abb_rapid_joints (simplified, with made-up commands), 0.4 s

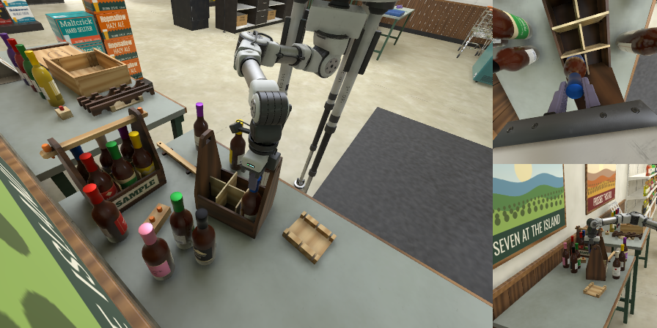R joints 50 101 -94 77 -79 89 128, 833 -122 221, 0 -1 -100, -98 21 -1, 28. Torso joints 674. Base. Camera 1233 -78 667, -71 -13 -69, -26 96 9
MoveAbsJ [49.9,101.4,-93.8,76.6,-78.7,89.2,128.1], v10, fine, tool0;
g_MoveTo 27.6;
Set_torso [673.5];
Set_base [0.0,0.0,0.0];

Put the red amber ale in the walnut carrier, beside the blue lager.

MoveAbsJ [49.9,101.3,-93.9,76.6,-78.7,89.0,128.1], v10, fine, tool0;
g_MoveTo 51.6;
